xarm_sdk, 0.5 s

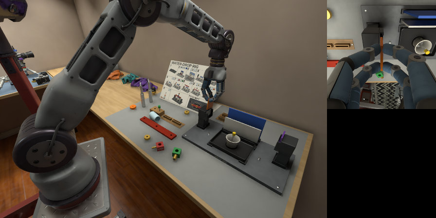R 925 110 956, -10 -5 -99, 40 -92 1, 0, tips 18 -6 146, 18 8 146, -18 7 146, -18 -8 146. Base. Camera 489 -401 1291, 30 80 -52, 92 -38 -6
arm.set_servo_cartesian([924.7, 109.7, 955.9, 179.5, 6.6, 23.5])
arm.set_gripper_position(0)
arm.move_thumb(18.5, -6.4, 146.2)
arm.move_index(18.4, 8.2, 146.1)
arm.move_middle(-18.4, 7.0, 146.3)
arm.move_ring(-18.4, -7.6, 145.8)
base.move(0.0, 0.0, 0.0)

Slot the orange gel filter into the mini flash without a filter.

arm.set_servo_cartesian([925.3, 109.2, 950.4, 179.4, 6.6, 24.1])
arm.move_thumb(18.5, 15.9, 133.2)
arm.move_index(18.4, -21.7, 127.1)
arm.move_middle(-18.4, -23.7, 126.5)
arm.move_ring(-18.4, 21.7, 127.2)
base.move(0.0, 0.1, 0.0)
